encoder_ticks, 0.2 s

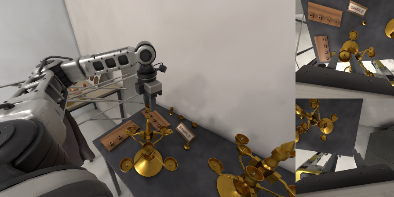R joints 146 77 -116 125 111 -97 28, 333 -299 368, 19 7 -98, 34 -94 0, 47. L joints 92 71 -78 116 94 -97 28, 393 307 278, 8 -3 -100, -30 -96 0, 35. Torso joints 464. Base. Head 42 33. Camera 106 60 557, 62 56 -54, 67 -74 0
3714,2928,724,3475,3313,948,2367,47,3092,2861,1157,3365,3120,940,2361,35,464,0,0,2048,2526,2422

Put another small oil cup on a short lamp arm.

3715,2928,724,3475,3313,948,2367,47,3080,2875,1153,3367,3110,952,2346,25,464,0,0,2048,2525,2422
